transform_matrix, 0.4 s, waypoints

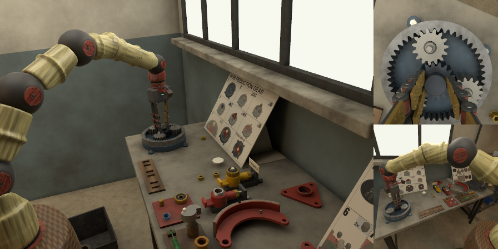R 735 263 886, -2 -1 -100, 100 2 -2, 34. Camera 21 -829 1432, 57 73 -39, 76 -64 -8
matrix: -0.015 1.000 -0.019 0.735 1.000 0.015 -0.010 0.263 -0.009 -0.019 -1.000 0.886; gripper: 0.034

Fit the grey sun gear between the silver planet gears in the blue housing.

matrix: -0.015 1.000 -0.016 0.735 1.000 0.015 -0.003 0.262 -0.003 -0.016 -1.000 0.885; gripper: 0.049
